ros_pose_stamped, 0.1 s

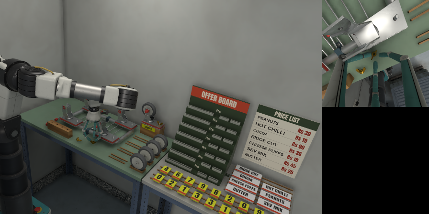R 392 -213 39, 4 4 -100, -86 -51 -5, 27, tips 0 -22 200, 16 10 199, -16 9 200. Base. Camera -636 -1120 981, 81 39 -45, 49 -86 13
pose: {position: {x: 0.3919, y: -0.2126, z: 0.0394}, orientation: {x: -0.869, y: 0.494, z: -0.006, w: 0.025}}
gripper: {position: 0.0272}
thumb: {thumb_x: 0.0000, thumb_y: -0.0223, thumb_z: 0.1999}
index: {index_x: 0.0163, index_y: 0.0098, index_z: 0.1994}
middle: {middle_x: -0.0161, middle_y: 0.0095, middle_z: 0.1997}
base: {forward: 0.0000, left: 0.0000, turn_left: 0.000}

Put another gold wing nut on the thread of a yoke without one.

pose: {position: {x: 0.3947, y: -0.2088, z: 0.0392}, orientation: {x: -0.938, y: 0.346, z: 0.000, w: -0.001}}
gripper: {position: 0.0281}
thumb: {thumb_x: 0.0000, thumb_y: -0.0227, thumb_z: 0.2000}
index: {index_x: 0.0163, index_y: 0.0094, index_z: 0.1992}
middle: {middle_x: -0.0162, middle_y: 0.0096, middle_z: 0.1997}
base: {forward: 0.0000, left: -0.0001, turn_left: 0.000}
